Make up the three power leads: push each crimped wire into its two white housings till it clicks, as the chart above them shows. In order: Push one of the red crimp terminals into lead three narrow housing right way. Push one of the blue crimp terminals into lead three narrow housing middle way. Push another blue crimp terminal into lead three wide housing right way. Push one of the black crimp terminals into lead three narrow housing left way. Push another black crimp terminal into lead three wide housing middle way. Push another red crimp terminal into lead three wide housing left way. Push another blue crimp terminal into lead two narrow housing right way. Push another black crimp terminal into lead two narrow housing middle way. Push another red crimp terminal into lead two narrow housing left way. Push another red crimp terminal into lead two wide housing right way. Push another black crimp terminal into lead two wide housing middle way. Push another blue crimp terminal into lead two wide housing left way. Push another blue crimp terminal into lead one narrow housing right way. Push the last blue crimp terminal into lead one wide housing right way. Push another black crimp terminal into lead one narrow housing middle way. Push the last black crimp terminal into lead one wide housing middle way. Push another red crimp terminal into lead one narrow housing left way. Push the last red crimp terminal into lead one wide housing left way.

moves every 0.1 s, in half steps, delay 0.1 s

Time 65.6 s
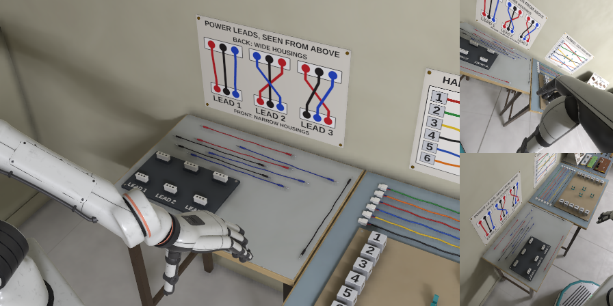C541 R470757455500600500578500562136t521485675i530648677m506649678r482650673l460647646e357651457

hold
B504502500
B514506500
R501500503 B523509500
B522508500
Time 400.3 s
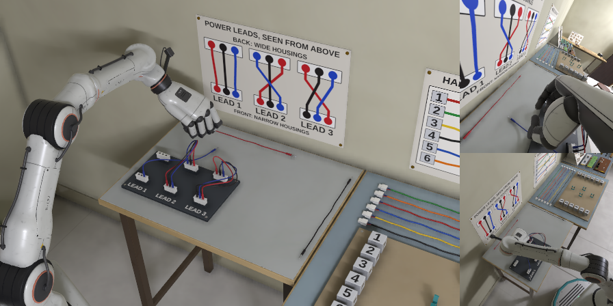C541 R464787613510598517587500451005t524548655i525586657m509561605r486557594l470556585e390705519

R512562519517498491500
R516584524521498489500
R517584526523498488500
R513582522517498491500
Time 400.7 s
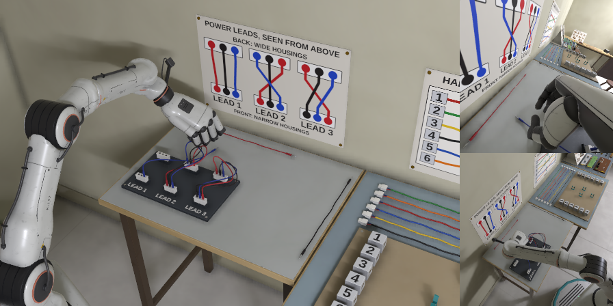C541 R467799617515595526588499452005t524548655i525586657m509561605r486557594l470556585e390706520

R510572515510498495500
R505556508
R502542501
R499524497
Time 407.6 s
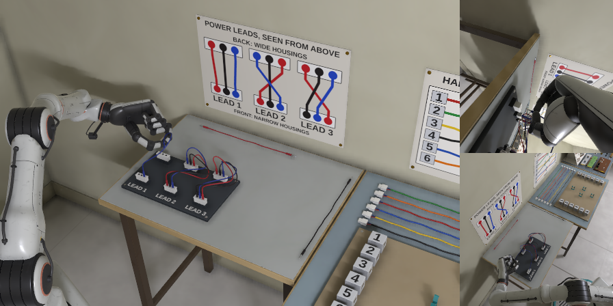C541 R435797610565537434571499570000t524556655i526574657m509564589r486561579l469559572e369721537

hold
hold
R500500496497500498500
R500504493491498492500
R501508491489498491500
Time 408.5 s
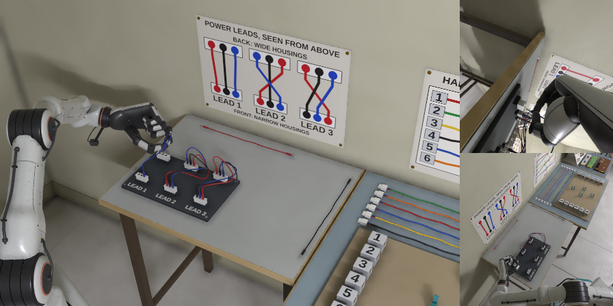C541 R436799609567530432571500571000t524556655i526574657m509564589r486561579l469559572e369723538

R499504497
R499502497
R501502498
R501502498
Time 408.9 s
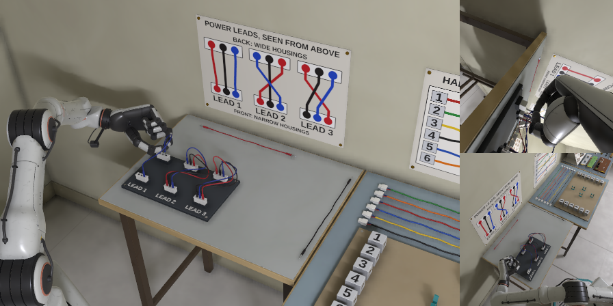C541 R436800609567530432571500571000t524556655i527574657m509564589r486561579l469559572e369723538

R499502497
R499504497i501495497
R499498497t501506497i501493497
Rt501507496i501493496
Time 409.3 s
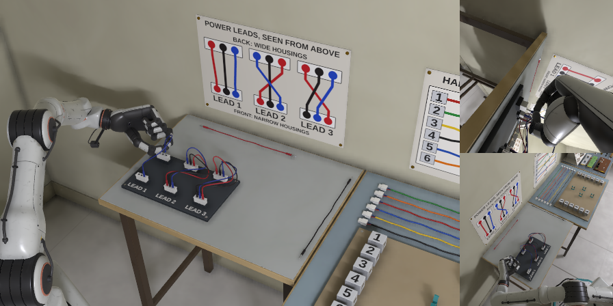C541 R436801609567530432571500571000t524556655i527575657m509564589r486561579l469559572e369724539

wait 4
Rt501506497i501494497
R500498496t501505498i501495498
R503498495
hold
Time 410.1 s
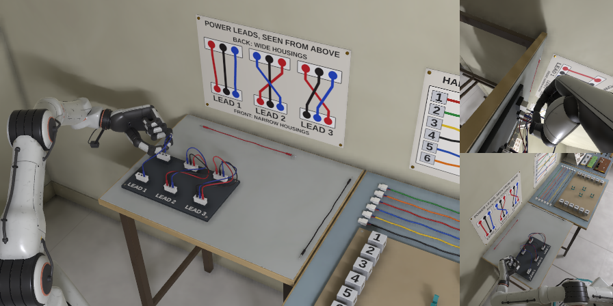C541 R436801609567530432571500571000t523556655i526574657m509564589r486561579l469559572e369723538

R505500496
hold
R503500495
hold
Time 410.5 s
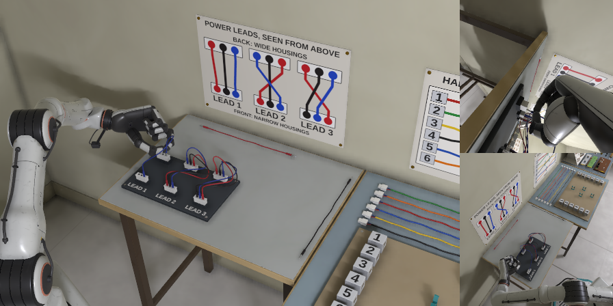C541 R437801608567530432571500571000t523556655i527574657m509564589r486561579l469559572e370723538

R502498497t502506497i501495497
R498498499t502507496i501494496
R496498500t502506497
R496498500t502505497i501496497
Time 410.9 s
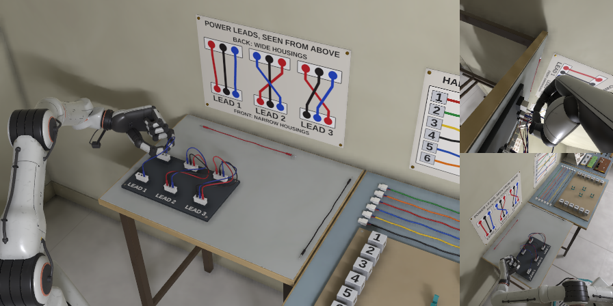C541 R437801608567530432571500571000t523556655i527574657m509564589r486561579l469559572e370723538

R496498500
R496498500t501505498
hold
R498500499
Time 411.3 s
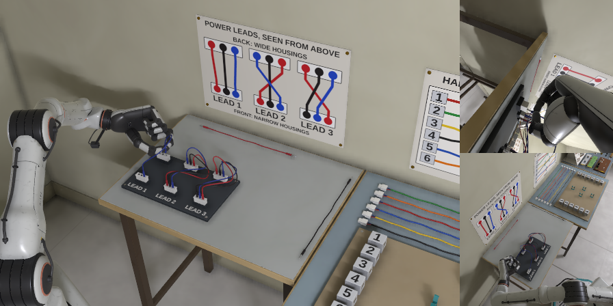C541 R436801609567530432571500571000t524556655i527575657m509564589r486561579l469559572e369724539

hold
Ri501494497
R499498497
Ri501495497
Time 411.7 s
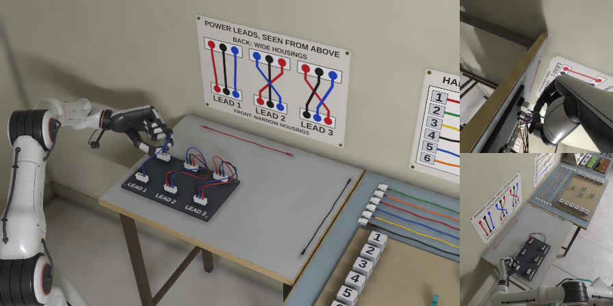C541 R436801609567530432571500571000t524556655i527575657m509564589r486561579l469559572e369724539

hold
Ri501494497
R499498497t502508496i501491495m500500501r500499501l501500501
R499500497t502511494i502489493
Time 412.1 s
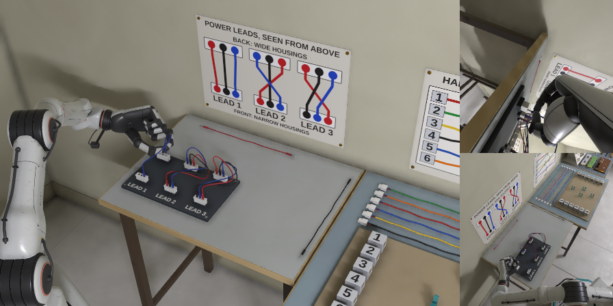C541 R436801609567530432571500571000t524556655i527575657m509564589r486561579l469559572e369724539

hold
R499502497t503513493i503487492r499501499
R498502499t503515492i503485491
Rt503517490i502482488m500500499l500500499
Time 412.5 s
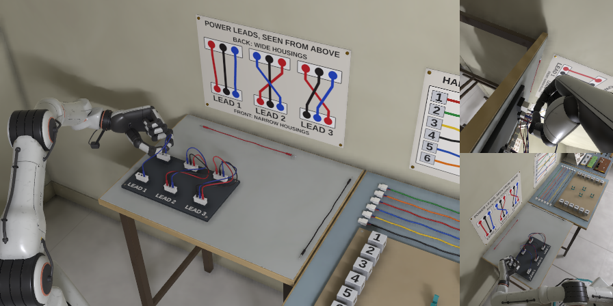C541 R436802609567530432571500571000t524556655i528575657m509564590r486561580l469559573e369724539

Rt504519488i502480486
R497498498t505522487i503478485
Rt506523486i504477484
R498498499t506520488i505480487r500501499
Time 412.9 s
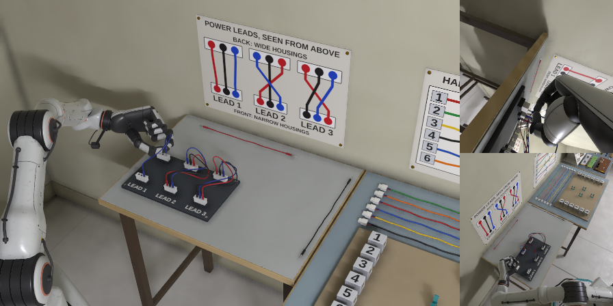C541 R436802609567530432571500570000t522557655i526575657m509564589r485561580l469559572e369724539

Rt506518489i504481488
Rt506521488i505479486r500500499
Rt506523486i505477484
hold
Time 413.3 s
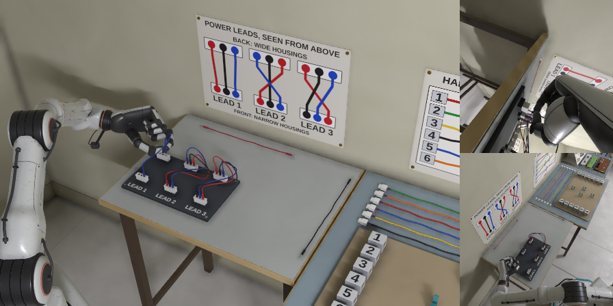C541 R436802609567530432571500571000t522557655i526575658m509564589r485562579l469559572e369724539

R500500500501500498500
R498502499502500497500
R497504498504500498500
R498504496504500498500
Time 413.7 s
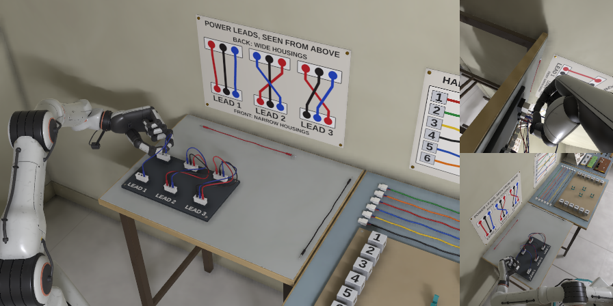C541 R436802609568530432571499570000t522557655i527575658m509564589r486561579l469559572e369725539

R496504495502500497500
R498506496502500497500
R499506497
R501504498501500498500
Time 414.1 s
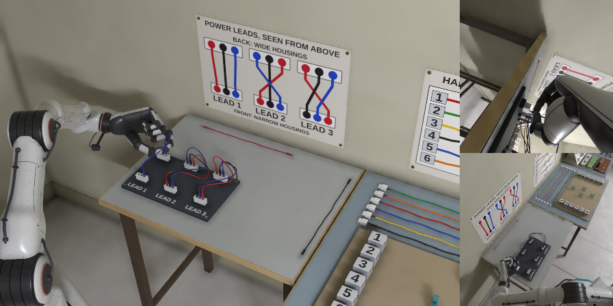C541 R436803609568530433571496570000t522557655i527575658m509564589r486561579l469559572e369725539

R501502498
R499504497
R499506495
R499508495
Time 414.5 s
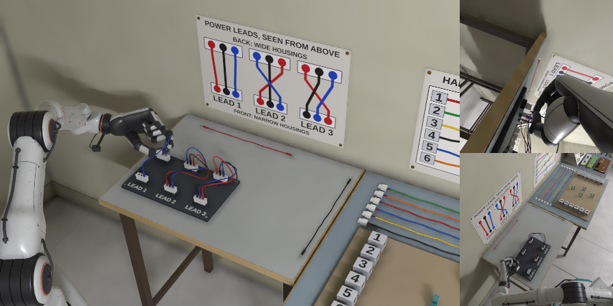C541 R436803609569529433571495571000t522557655i527575658m509564589r486561579l469559572e369725540

R497508493
R499510495t508523486
hold
R500512496
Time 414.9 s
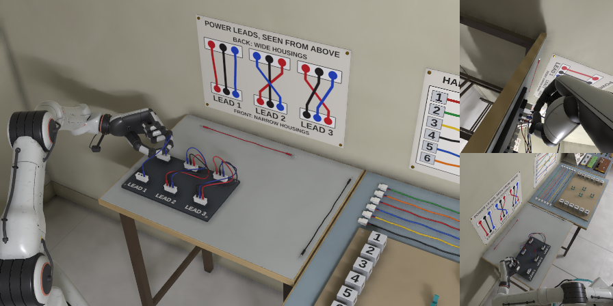C541 R436804609569529434571494571000t522557655i527575658m509564589r486561579l469559572e369725540

R502512497
R502512497
R499512495
hold
